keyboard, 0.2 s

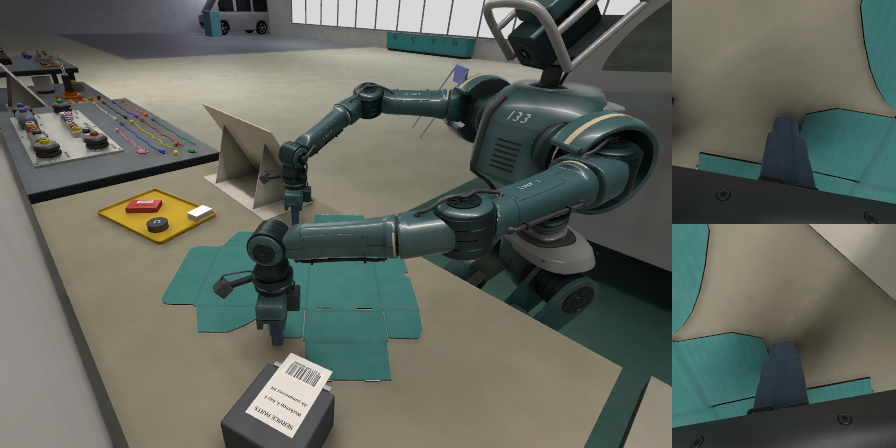R -101 535 909, -1 100 4, -1 -4 100, 0. L -94 534 479, 1 100 -5, -2 5 100, 0. Base. Camera 554, 2 51 86, 100 -3 0

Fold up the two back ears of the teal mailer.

R> f8 s1 L> f8 w2
